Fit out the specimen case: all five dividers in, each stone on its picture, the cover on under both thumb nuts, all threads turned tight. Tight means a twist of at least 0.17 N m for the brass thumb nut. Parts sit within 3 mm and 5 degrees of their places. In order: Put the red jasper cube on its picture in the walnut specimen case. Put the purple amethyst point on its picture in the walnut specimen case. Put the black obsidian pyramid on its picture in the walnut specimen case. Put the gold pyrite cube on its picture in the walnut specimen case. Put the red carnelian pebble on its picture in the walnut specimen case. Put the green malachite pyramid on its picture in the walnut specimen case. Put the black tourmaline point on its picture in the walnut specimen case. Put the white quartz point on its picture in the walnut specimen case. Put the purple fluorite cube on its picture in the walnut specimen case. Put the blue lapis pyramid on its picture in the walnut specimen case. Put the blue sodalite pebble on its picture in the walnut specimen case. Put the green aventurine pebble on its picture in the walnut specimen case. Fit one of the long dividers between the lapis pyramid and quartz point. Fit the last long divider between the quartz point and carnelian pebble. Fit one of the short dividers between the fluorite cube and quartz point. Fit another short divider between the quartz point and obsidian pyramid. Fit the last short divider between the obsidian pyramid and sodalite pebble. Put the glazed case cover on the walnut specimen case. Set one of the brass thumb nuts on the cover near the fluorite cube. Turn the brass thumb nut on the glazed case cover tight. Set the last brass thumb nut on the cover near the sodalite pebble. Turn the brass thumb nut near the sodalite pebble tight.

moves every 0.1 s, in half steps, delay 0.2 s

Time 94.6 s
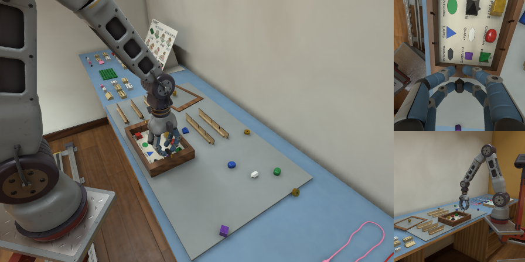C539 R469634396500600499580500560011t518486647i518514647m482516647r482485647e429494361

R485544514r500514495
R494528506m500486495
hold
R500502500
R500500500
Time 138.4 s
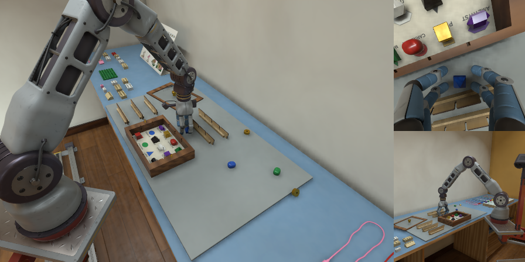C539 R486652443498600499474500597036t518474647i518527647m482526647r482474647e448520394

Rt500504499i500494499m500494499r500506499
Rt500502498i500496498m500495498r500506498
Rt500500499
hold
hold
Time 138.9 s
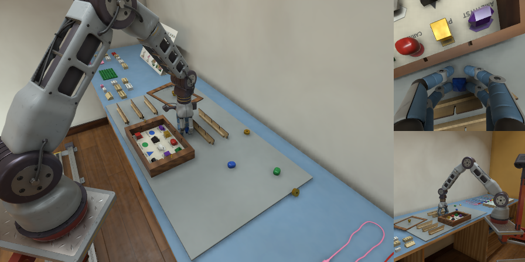C539 R486653443498600499474500597016t518483646i518516645m482520646r482480646e449520395

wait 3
R499502498
R499498498
R499486498501502502500
R497470499500508500500
R496450498498530501500
R495436496497554499500
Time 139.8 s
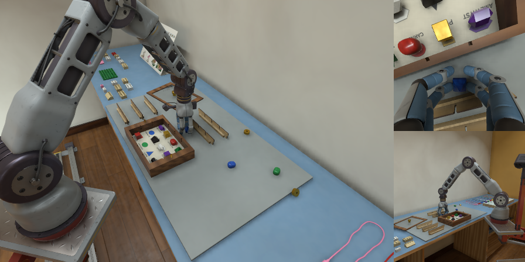C539 R486649443498600499479500598016t518483646i518516645m482520646r482480646e448518393

R491434489499570498500
R484446482499576498500
R478462472497578499500
R472474466497578499500
R468482464497580499500
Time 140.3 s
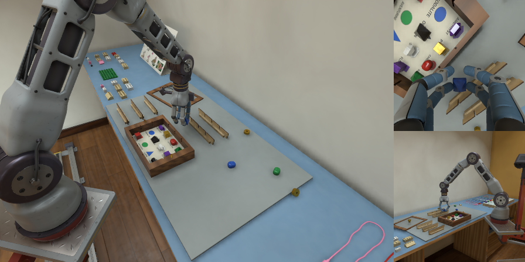C539 R482635438498600500545501590016t518483646i518516645m482520646r482480646e441509385

R467488462499580498500
R466494460499580498500
R463498460497578499500
R464500461497578499500
R466500460499580498500
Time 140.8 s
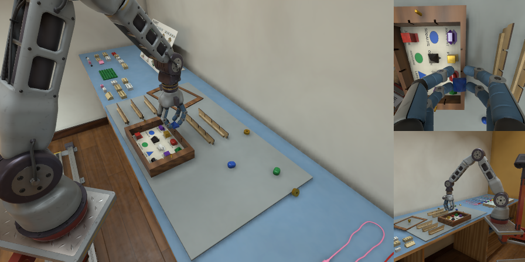C539 R474633429499600500590501543016t518483646i518516645m482520646r482480646e434502377

R466500460499580498500
R466500460497580499500
R466502460498580501500
R466504460500580500500
R463512460499578498500
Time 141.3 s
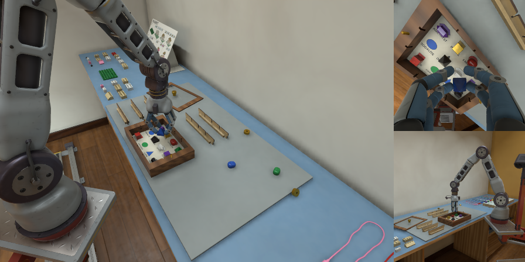C539 R464633418499600500595501470016t518483646i518516645m482520646r482480646e428497370

R463520460499576498500
R473534468499566498500
R485544479500550500500
R492544491500530500500
R495532496500514500500
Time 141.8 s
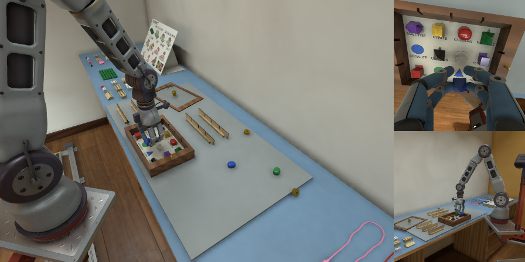C539 R457640409500600500559500419016t518483646i518516645m482520646r482480646e427497369

R499518498
R500506500
hold
hold
hold
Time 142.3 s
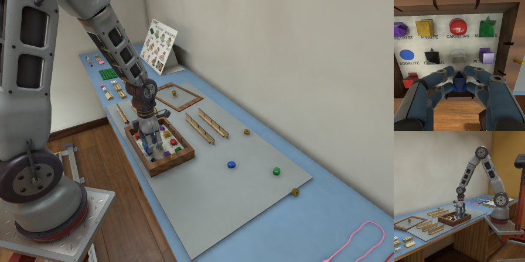C539 R456645408500600500554500416016t518483646i518516645m482520646r482480646e429499373

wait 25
R499510498
R497520499
R497524499
R497522499
R500516500
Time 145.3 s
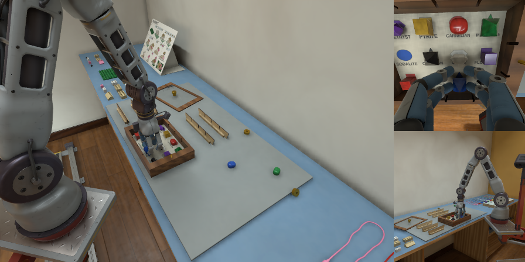C539 R456649408500600500554500416016t518483646i518516645m482520646r482480646e431500375

R500510500
hold
hold
hold
hold
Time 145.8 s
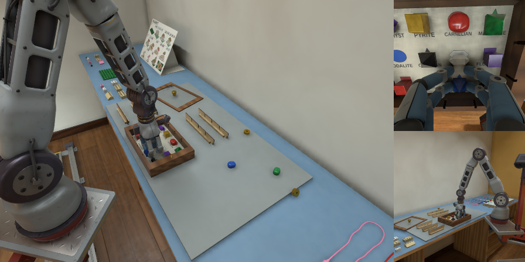C539 R455651408500600500554500416017t518483646i518516645m482521646r482480646e433502377

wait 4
Rt500498501i500502501m500497500r500503500
Rt500495501i500506501m500501500r500499500
Rt500493501i500508502m500503501r500497501
Rm500503500r500496500
hold
hold
Ri500501500
hold
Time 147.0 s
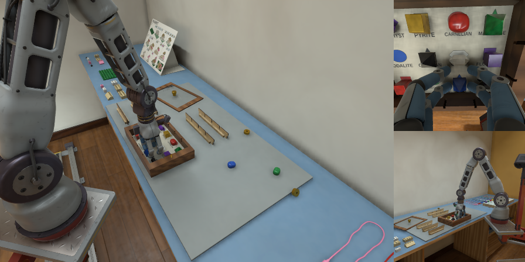C539 R455651408500600500554500416031t518476647i518524647m482524646r482476647e433502377

hold
R500486500t500497500i500503500m500503500r500497500
R503470501t500493500i500506500m500507500r500494500
R514450496500502500500t500493500i500507500m500507500r500493500
R529438494498504501500
R549440488498508501500
R569454485500510500500
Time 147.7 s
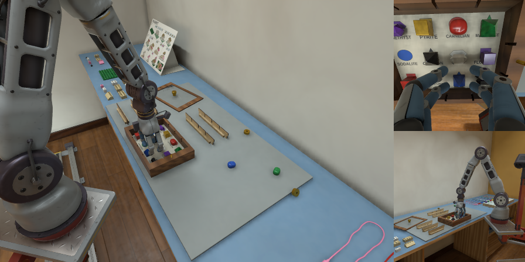C539 R458643408500600500553500415044t518470647i518530647m482530646r482470647e429497369

R586470479500514500500
R598484476499518503500
R604494475497518507500
R606498476498518508500
R606500476497518511500
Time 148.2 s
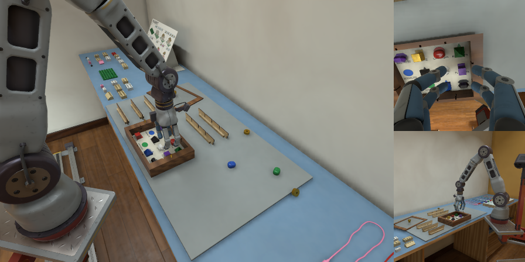C539 R479633403498600500542501409047t518469647i518531647m482531646r482468647e437498364

R604500475497518511500
R606502476496518509500
R604504477496520509500
R603512476495518510500
R600518475495516510500
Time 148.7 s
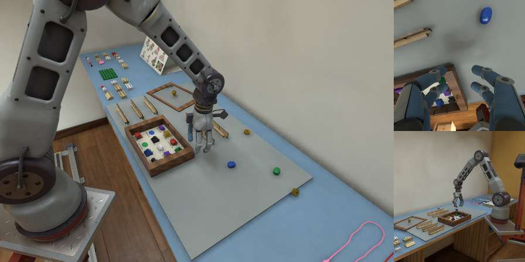C539 R510633395486599498524502403047t518469647i518531647m482531646r482468647e457508364

R584534480497512507500
R566544485498510504500
R541542491
R523532495498502501500
R508516497500500500500
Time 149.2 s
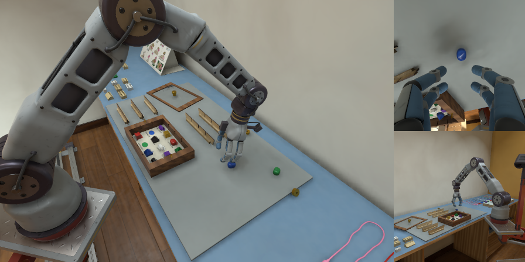C539 R530642391479598497514500401047t518469647i518531647m482531646r482468647e474523364

R502506499
hold
hold
hold
hold
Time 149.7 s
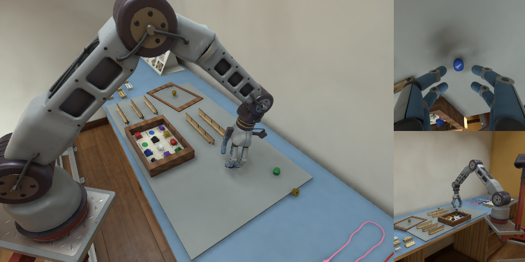C539 R532644390479598497514500401047t518469647i518531647m482531646r482468647e476524364

hold
R498512501500494500500t500504500i500496500m500497500r500504500
R494526501500490500500t500507500i500492500m500493500r500507500
R491532501500492500500t500510500i500489500m500490500r500510500
R494530499500494500500t500511500i500488500m500489500r500511500
R497522499i500494499m500489500r500511500
R497514499t500506500i500494499m500495500r500505500
